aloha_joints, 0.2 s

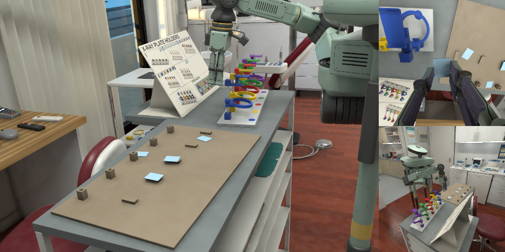R joints 61 110 -60 113 119 -100 33, 623 32 177, 10 10 -99, -48 88 4, 29. Torso joints 616. Base. Camera -137 894 468, 67 -64 -37, -71 -70 -7
[1.066, 1.914, -1.042, 1.972, 2.072, -1.743, 0.576, 0.24, 0.616, 0.000, 0.000, 0.000]

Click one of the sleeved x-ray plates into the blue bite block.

[1.189, 1.948, -0.982, 1.947, 2.134, -1.784, 0.533, 0.33, 0.617, 0.000, 0.000, 0.000]
